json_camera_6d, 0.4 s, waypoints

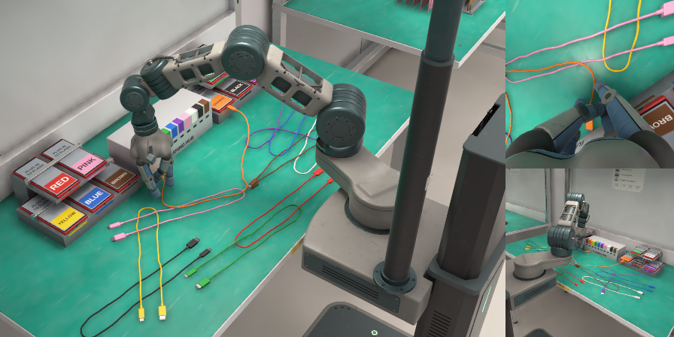R -232 38 1764, 16 82 55, -80 -22 55, 0, tips 0 23 146, 26 0 168, 0 34 168, -26 0 168. Base. Camera 1201, 0 -77 -64
{"arm": {"position": [-0.232, 0.038, 1.764], "rotation": [-0.572, 0.530, -0.626, -0.805, -0.215, 0.554], "gripper": 0.000, "thumb": [0.000, 0.023, 0.146], "index": [0.026, 0.000, 0.168], "middle": [0.000, 0.034, 0.168], "ring": [-0.026, 0.000, 0.168]}, "base": [0.000, 0.000, 0.000]}

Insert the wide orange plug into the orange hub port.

{"arm": {"position": [-0.207, 0.043, 1.760], "rotation": [-0.568, 0.532, -0.627, -0.807, -0.214, 0.550], "gripper": 0.000, "thumb": [0.000, 0.026, 0.143], "index": [0.026, 0.000, 0.168], "middle": [0.000, 0.030, 0.168], "ring": [-0.026, 0.000, 0.168]}, "base": [0.000, 0.000, 0.000]}
